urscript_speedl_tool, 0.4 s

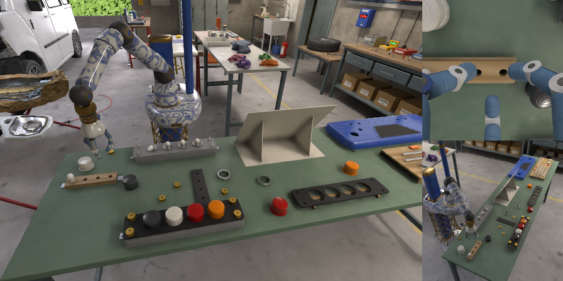R -453 578 751, 1 100 1, 95 0 -31, 39, tips 0 -28 146, 23 14 146, -24 14 146. Base. Camera 700, 1 57 82, 100 -1 0

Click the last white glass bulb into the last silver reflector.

speedl(in_tool([-0.166, -0.146, -0.002, 0.02, 0.00, 0.00]), a=5)
rq_move(185)
set_thumb([0.000, 0.000, 0.000])
set_index([0.000, 0.000, 0.000])
set_middle([0.000, 0.000, 0.000])
set_base([0.000, 0.000, 0.000])
